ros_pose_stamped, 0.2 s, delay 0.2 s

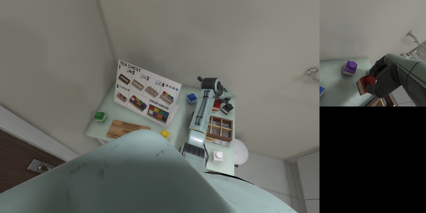R 627 370 123, 4 0 -100, 99 -11 4, 25, tips 20 35 149, 30 81 150, 8 79 150, -13 52 68. Base. Head 62 57. Camera 64 62 893, 26 48 -84, 88 -47 0
pose: {position: {x: 0.6272, y: 0.3699, z: 0.1230}, orientation: {x: 0.746, y: 0.665, z: 0.013, w: 0.014}}
gripper: {position: 0.0255}
thumb: {thumb_x: 0.0200, thumb_y: 0.0354, thumb_z: 0.1486}
index: {index_x: 0.0304, index_y: 0.0805, index_z: 0.1498}
middle: {middle_x: 0.0077, middle_y: 0.0793, middle_z: 0.1496}
ring: {ring_x: -0.0134, ring_y: 0.0520, ring_z: 0.0677}
base: {forward: 0.0000, left: 0.0000, turn_left: 0.000}
head: {pan: 1.077, tilt: 0.993}

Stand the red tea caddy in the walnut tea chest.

pose: {position: {x: 0.5713, y: 0.3665, z: 0.1419}, orientation: {x: 0.743, y: 0.669, z: 0.008, w: 0.011}}
gripper: {position: 0.0105}
thumb: {thumb_x: 0.0207, thumb_y: 0.0450, thumb_z: 0.1464}
index: {index_x: 0.0298, index_y: 0.0765, index_z: 0.1488}
middle: {middle_x: 0.0077, middle_y: 0.0745, middle_z: 0.1479}
ring: {ring_x: -0.0134, ring_y: 0.0521, ring_z: 0.0677}
base: {forward: 0.0003, left: 0.0000, turn_left: 0.000}
head: {pan: 1.075, tilt: 0.993}
